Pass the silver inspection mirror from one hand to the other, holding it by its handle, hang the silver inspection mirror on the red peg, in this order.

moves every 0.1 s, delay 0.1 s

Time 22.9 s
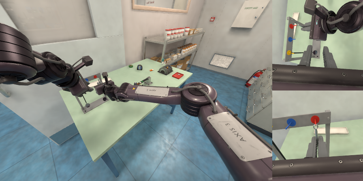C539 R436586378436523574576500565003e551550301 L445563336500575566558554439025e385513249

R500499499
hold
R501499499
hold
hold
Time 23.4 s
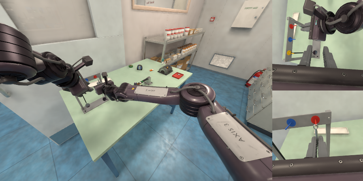C539 R436586379436523574576500565003e550550301 L445563336500575566558554439025e384513249

hold
hold
R502499499
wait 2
R501498498
hold
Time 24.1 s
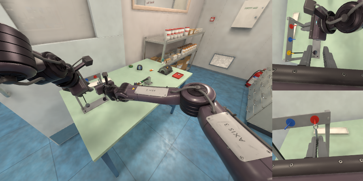C539 R436586379436523574576500565003e550550301 L445563336500575566558554439025e384513249

R500499499
R499499501
R497500502
R497499502
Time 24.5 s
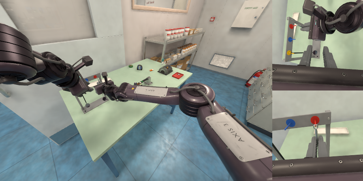C539 R435586379436523574576500565003e550550301 L444563336500575566558554439025e384513249

R497500502
R497499503
R496500504
R495500505
